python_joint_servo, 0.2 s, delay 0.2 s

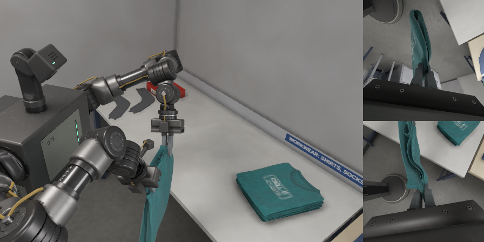R joints 112 33 -80 118 -72 17 93, 476 -87 390, 16 45 -88, 98 -1 17, 7. L joints 112 34 -81 118 -71 18 91, 477 94 390, 15 -45 -88, 99 -1 17, 6. Torso joints 786. Base. Camera 695 -700 1046, -18 83 -53, 97 25 6
right.servo_j([1.952, 0.580, -1.398, 2.063, -1.252, 0.296, 1.626])
right.gripper.move(0.007)
left.servo_j([1.963, 0.598, -1.420, 2.056, -1.239, 0.317, 1.588])
left.gripper.move(0.006)
torso.move(0.786)
base.move(0.000, 0.000, 0.000)

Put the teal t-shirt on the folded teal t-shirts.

right.servo_j([1.955, 0.578, -1.396, 2.068, -1.252, 0.296, 1.633])
right.gripper.move(0.005)
left.servo_j([1.964, 0.599, -1.418, 2.060, -1.239, 0.317, 1.592])
left.gripper.move(0.005)
base.move(0.117, 0.000, 0.001)
